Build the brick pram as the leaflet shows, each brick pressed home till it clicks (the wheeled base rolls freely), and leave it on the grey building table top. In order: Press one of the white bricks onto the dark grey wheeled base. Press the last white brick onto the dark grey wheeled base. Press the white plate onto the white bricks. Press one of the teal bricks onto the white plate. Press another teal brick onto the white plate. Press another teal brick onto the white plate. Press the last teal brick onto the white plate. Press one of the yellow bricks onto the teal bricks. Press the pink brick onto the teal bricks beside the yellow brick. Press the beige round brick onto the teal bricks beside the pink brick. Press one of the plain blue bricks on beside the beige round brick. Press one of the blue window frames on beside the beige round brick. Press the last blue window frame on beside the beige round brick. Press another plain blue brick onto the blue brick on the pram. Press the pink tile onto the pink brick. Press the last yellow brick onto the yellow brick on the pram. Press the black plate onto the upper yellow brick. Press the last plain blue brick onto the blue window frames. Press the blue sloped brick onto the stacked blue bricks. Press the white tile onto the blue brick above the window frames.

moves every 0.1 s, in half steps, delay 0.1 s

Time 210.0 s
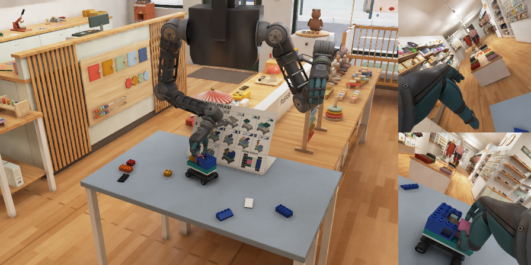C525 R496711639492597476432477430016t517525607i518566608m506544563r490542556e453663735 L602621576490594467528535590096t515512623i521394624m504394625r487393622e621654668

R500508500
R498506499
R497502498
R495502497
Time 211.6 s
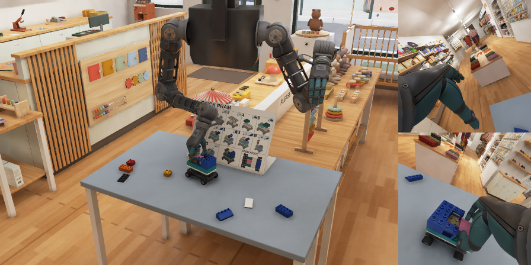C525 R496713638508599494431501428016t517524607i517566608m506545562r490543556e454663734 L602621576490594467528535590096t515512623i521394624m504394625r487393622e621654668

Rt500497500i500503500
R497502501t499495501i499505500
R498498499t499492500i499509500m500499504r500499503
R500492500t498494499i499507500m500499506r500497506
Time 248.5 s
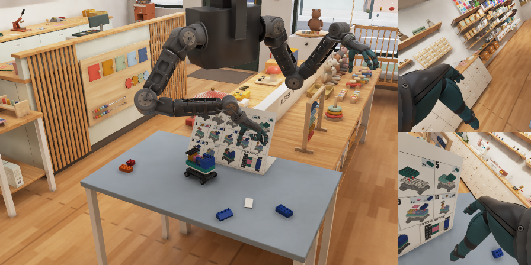C525 R556694638500600500600500510096t515488623i524601626m506606626r490540566e442640633 L682621676518594470452535580096t515512623i521394624m504394625r487393622e626654752

R524488435500522500500m500490499
R530498417500528500500t500505500i500499499m500496500
R534504403500532500500i500501500m500499500
R537504396500532500500t500508500i500497500m500496500r500501498
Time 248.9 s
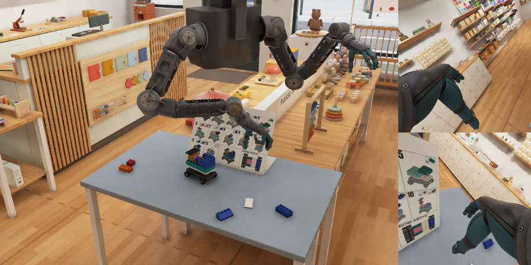C525 R562692624500600500600500493078t515500625i523593626m506594625r490540566e446642631 L682621676518594470452535580096t515512623i521394624m504394625r487393622e626654752

R537506396500532500500t499500500i500499500m501500500r500500501
R537510396500534500500m500501500r500500501
R537516398500534500500t500496500m500502500
R537522398498534499500i500501500
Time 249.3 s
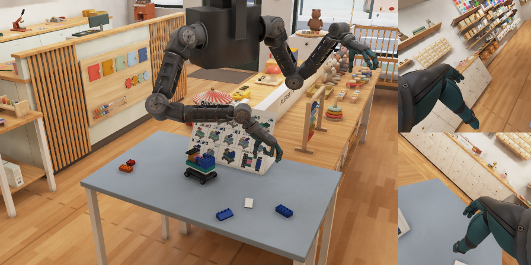C525 R569694602500600501595501470076t515501625i523592626m506593625r490540566e456645628 L682621676518594470452535580096t515512623i521394624m504394625r487393622e626654752

R536530400498534499500
R533538401497534501500
R532548407497534501500
R530558413498534499500
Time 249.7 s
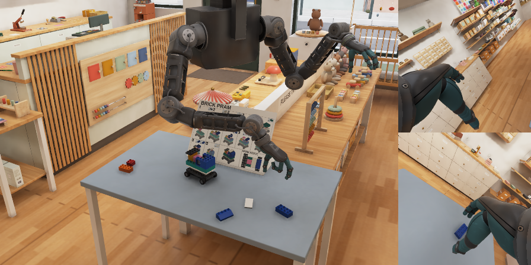C525 R576701581500600501585501448078t515500625i523593626m506594625r490540566e469648627 L682621676518594470452535580096t515512623i521394624m504394625r487393622e626654752

R525570429498532499500
R519576443498530499500
R513574463498526499500
R506566478498522499500
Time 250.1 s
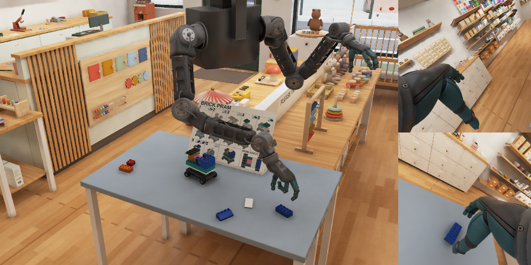C525 R581715567501600502571501430078t515500625i523593626m506594625r490540566e484649628 L682621676518594470452535580096t515512623i521394624m504394625r487393622e626654752

R504554490497516501500
R500542496497512501500
R501524498
hold
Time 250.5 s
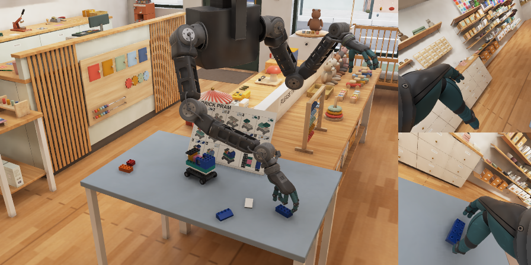C525 R582725565501600501563500423078t515500625i523593626m506594625r490540566e492651631 L682621676518594470452535580096t515512623i521394624m504394625r487393622e626654752

R498502499500502500500
hold
R500500500500500500500
R500500500
R503510502
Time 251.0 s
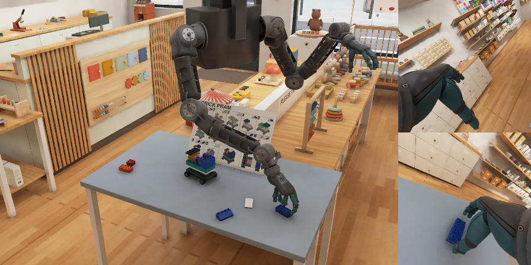C525 R582726565501600501563500422078t515500625i523593626m506594625r490540566e492651631 L682621676518594470452535580096t515512623i521394624m504394625r487393622e626654752

R505522503
R507528504
R503524502
R500514500
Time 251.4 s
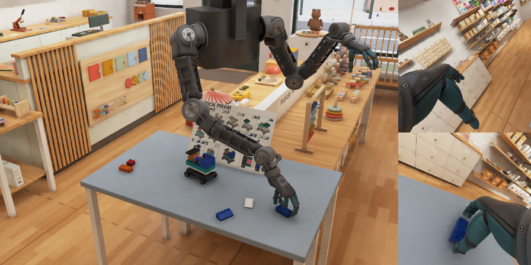C525 R583729566501600501563500422078t515500625i523593626m506594625r490540566e495651632 L682621676518594470452535580096t515512623i521394624m504394625r487393622e626654752

hold
R500500500
hold
Rt500504500i500496500m500495500
hold
Ri500496500m500495500
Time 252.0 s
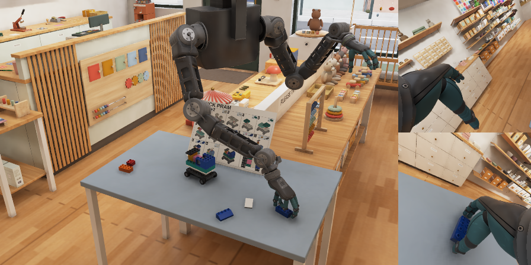C525 R583731566501600501563500422077t515501625i523592626m506593625r490540566e496651632 L682621676518594470452535580096t515512623i521394624m504394625r487393622e626654752

Rt500503500i500496500m500495500
Rt500503500i500496500m500495500
Rt500503500i500496500m500495500
Rt500504500i500496500m500495500
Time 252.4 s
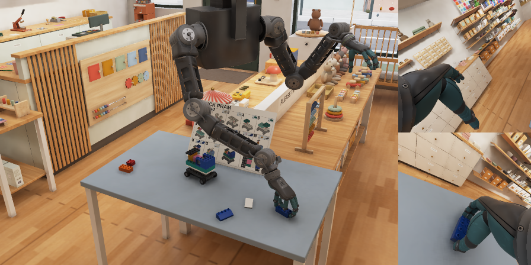C525 R583731566501600501563500422066t515505625i523587626m506586625r490540566e496651632 L682621676518594470452535580096t515512623i521394624m504394625r487393622e626654752

Ri500496500m500495500
Rt500499500i500496500m500499500
Ri500495500m500501500
Rt500506500i500498500m500497500
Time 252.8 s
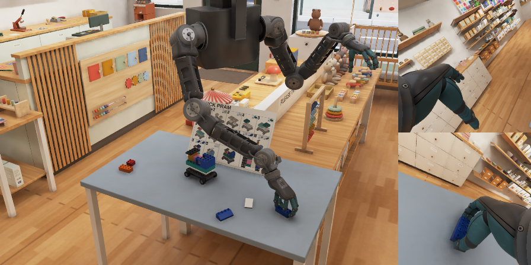C525 R583731566501600501563500422061t515506625i523583626m506582625r490540566e496651632 L682621676518594470452535580096t515512623i521394624m504394625r487393622e626654752

Rt501522498i500493499m500490498r500500497
Rt502535495i499487498m500484496
Rt502536494i499484498m500483496r500500497
R500496500t502536493i498481497m499481495r500500497
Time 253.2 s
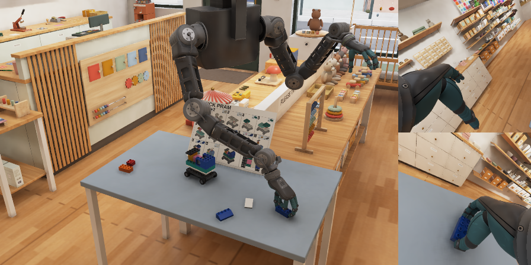C525 R583731566501600501563500422058t515508624i524581625m506581625r490540564e496651632 L682621676518594470452535580096t515512623i521394624m504394625r487393622e626654752

R499480502500494500500r500500497
R496460502499488502500m499481495r500500497
R488440509501478503500i499482497r500500497e448492477
R479426518502470504500
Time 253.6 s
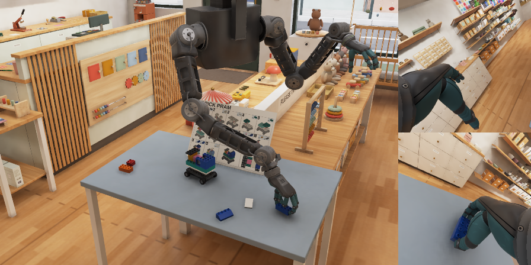C525 R582727566501600501566500425057t515509625i523581625m506581625r490540561e493651631 L682621676518594470452535580096t515512623i521394624m504394625r487393622e626654752

R465424530501464506500r500501497
R455430543500460504500
R445442551500460504500
R438450554502460504500r500501499
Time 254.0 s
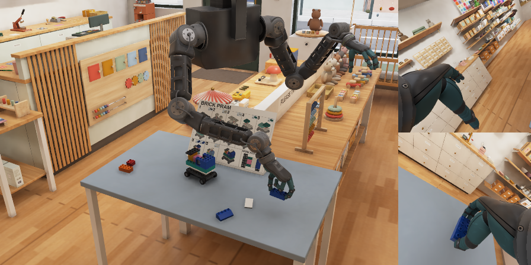C525 R576712572497600500582502443057t515509625i523581625m506581625r490541557e477648626 L682621676518594470452535580096t515512623i521394624m504394625r487393622e626654752

R434458558502460504500
R431466558500460504500
R429474562500462504500r500501499
R429476562500462504500
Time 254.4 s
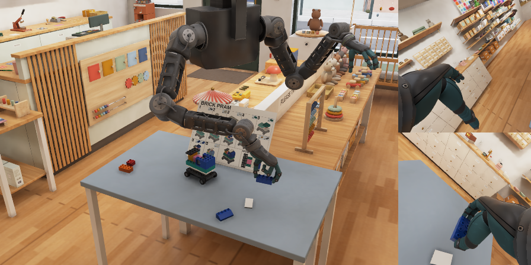C525 R563703583495600498595504468057t515509625i523581625m506581625r490542556e459643625 L682621676517594470452535580096t515512623i521394624m504394625r487393622e626654752

R427478561500460504500
R426482562500460504500
R426486562500462504500
R428490563498462503500
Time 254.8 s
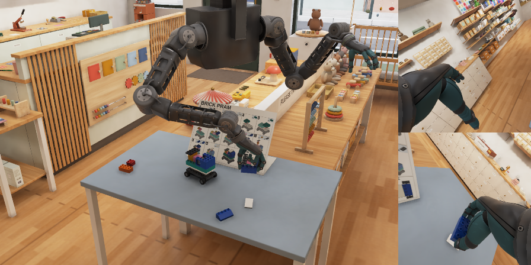C525 R548699596493600494600507495057t515509625i523581625m506581625r490543555e442634625 L682621676518594470452535580096t515512623i521394624m504394625r487393622e626654752

R426492562499460502500
R425492564499460502500
R426492562498462503500
R426494562498462503500
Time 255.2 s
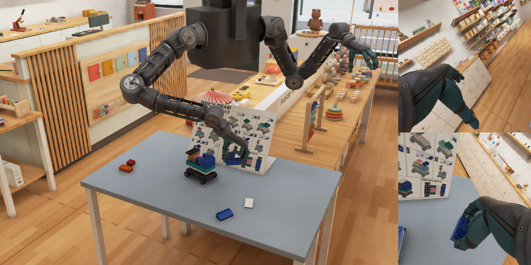C525 R533697609493599490597509523057t515509625i523581625m506581625r490543555e429622626 L682621676518594470452535580096t515512623i521394624m504394625r487393622e626654752

R426498562499462502500
R426498562497462501500
R426498562497462501500
R429498562497462501500
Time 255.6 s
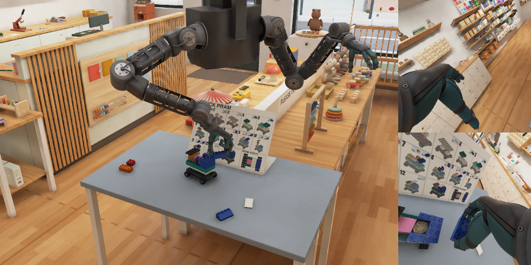C525 R518696622495599485587511548057t515509625i523581625m506581625r490543555e420608628 L682621676518594470452535580096t515512623i521394624m504394625r487393622e626654752

R435500556497466501500
R443504550497470501500
R460512534499478502500
R475520522499484502500
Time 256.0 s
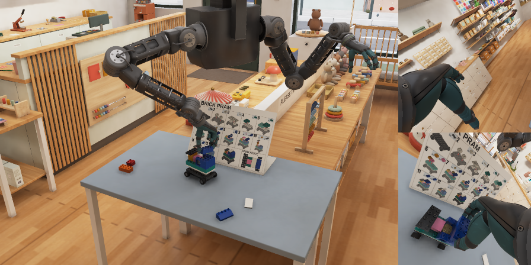C525 R504696633499598482573513567057t515509625i523581625m506581625r490543555e415595629 L682621676518594470452535580096t515512623i521394624m504394625r487393622e626654752

R490516508500492500500
R496506502
hold
hold
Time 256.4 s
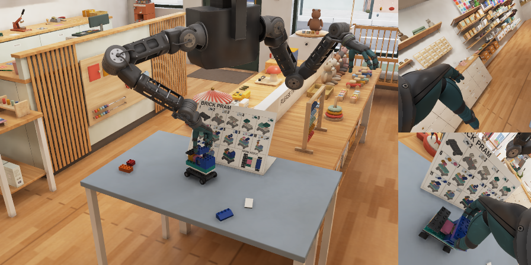C525 R501699636500598481567514573057t515509625i523581625m506581625r490543555e415594630 L682621676518594470452535580096t515512623i521394624m504394625r487393622e626654752

hold
R503504502
R506508501497500501500
R508510503
R505508503
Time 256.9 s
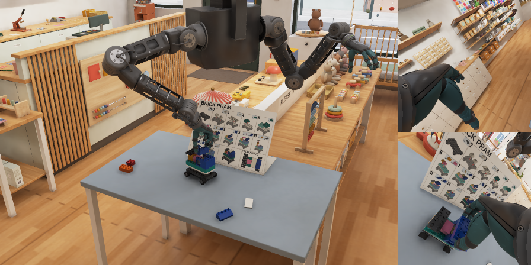C525 R501700636500598481568514572057t515509625i523581625m506581625r490543555e415596630 L682621676518594470452535580096t515512623i521394624m504394625r487393622e626654752

R502508501
hold
R501502498
R502500497
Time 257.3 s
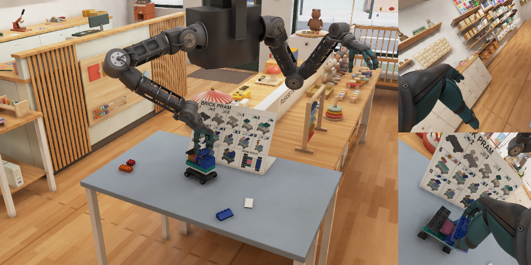C525 R502701637500598480567515572057t515509625i523581625m506581625r490543555e416598630 L682621676518594470452535580096t515512623i521394624m504394625r487393622e626654752

R503500495
R500502496
hold
R498502496504500500500
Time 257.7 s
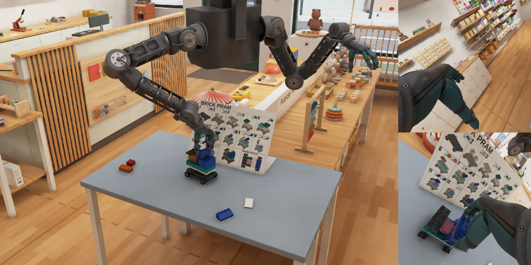C525 R502701636500598480567515572057t515509625i523581625m506581625r490543555e416598630 L682621676518594470452535580096t515512623i521394624m504394625r487393622e626654752

R499504494516500501500
R499506490523500500500
R500508488527500502500
R500508493521500501500
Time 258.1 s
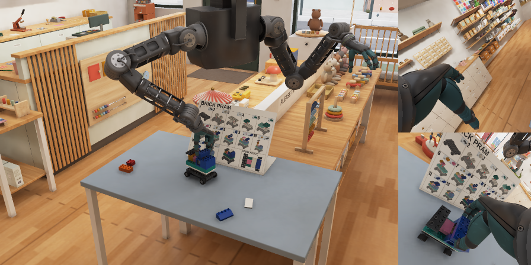C525 R502702635499599490567508573057t515509625i523581625m506581625r490543555e416600630 L682621676518594470452535580096t515512623i521394624m504394625r487393622e626654752

R498510499512500500500
R496514502
R498518503
R497520505
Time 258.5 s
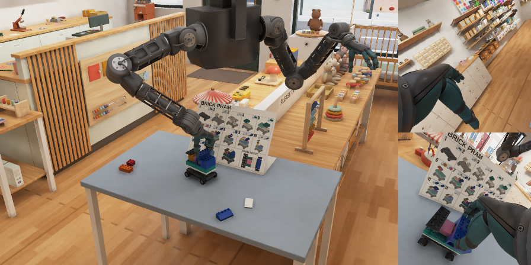C525 R502703635499600500567501574057t515508625i523581625m506581625r490543555e417603630 L682621676518594470452535580096t515512623i521394624m504394625r487393622e626654752

R500500500500500500500
hold
hold
hold
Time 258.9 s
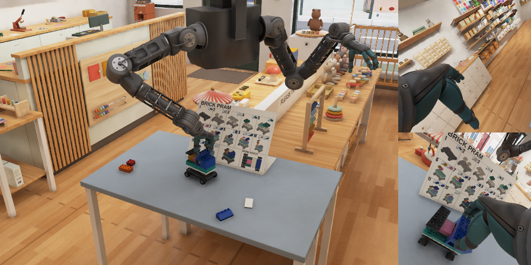C525 R502703635499600500567501574057t515508624i523580625m506580625r490543555e417603630 L682621676518594470452534580096t515512623i521394624m504394625r487393622e626654752

hold
hold
hold
R498504499499500502500t501525497i499489499m500488498
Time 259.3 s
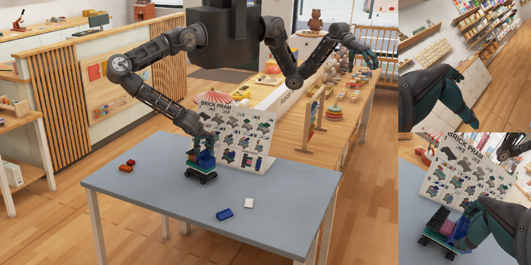C525 R502703635499600500567501574057t515508624i523580625m506580625r490543555e417603630 L682621676518594470452535580096t515512623i521394624m504394625r487393622e626654752

Rt500506500i500497500m500497500
Rt500498500i500501500m500501500
R498502499t500496500i500503500m500503500
R498498499t500494500i500507500m500507500r500500501
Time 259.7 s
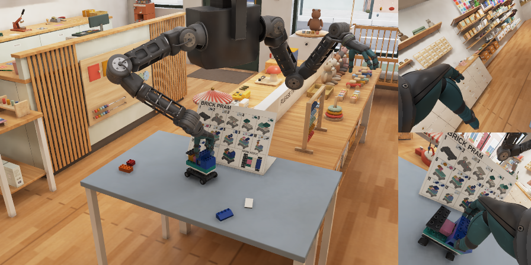C525 R502703635499600500567501574060t515507624i524582625m506582625r490543555e417604630 L682620676518594470452535580096t515512623i521394624m504394625r487393622e626654752

R500492500t500490500i500513500m500513500r500499505
R500484500t500494500i500510500m500510500
R500482500t500499500i500505500m500505500r500499505
R500484500r500499505
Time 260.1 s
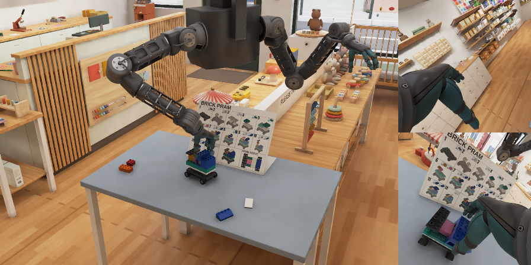C525 R502702635498600499567501574081t515497625i524594625m506593625r490542559e417602629 L682621676518594470452535580096t515512623i521394624m504394625r487393622e626654752

Rr500499505
R500496500r500499504
hold
hold
